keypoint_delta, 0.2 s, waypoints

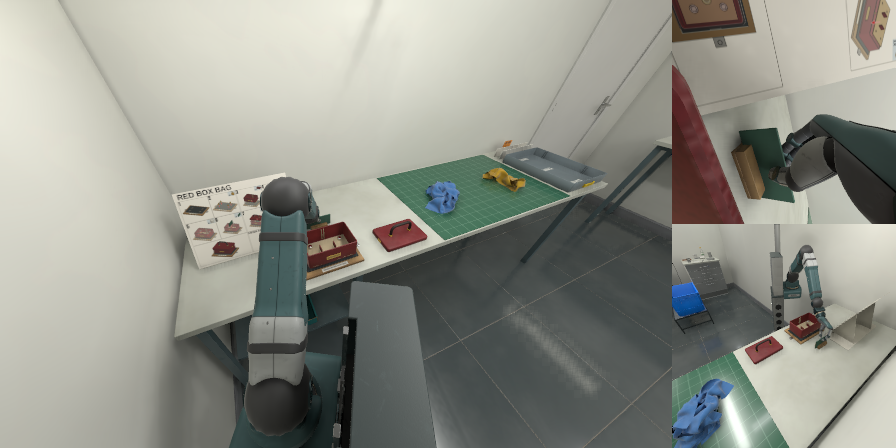R -86 666 799, 41 82 39, -54 -12 83, 2, tips 15 36 124, 24 54 126, 6 53 126. Base. Head -83 41. Camera 723, 0 66 75, 100 0 0

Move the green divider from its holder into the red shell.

R501500500498500504502501496t501517494i498489496m499492495 B500500500
